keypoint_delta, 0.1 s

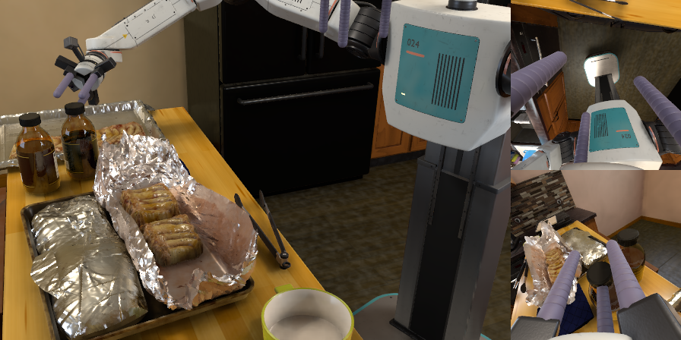R -409 422 1187, -9 21 -97, -87 -49 -3, 49. L 177 231 1034, 0 100 0, -65 0 76, 116. Camera 614, 0 45 89, 100 -1 0

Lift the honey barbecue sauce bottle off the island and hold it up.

R500500500535519501465480498 L500500500501500500501500500
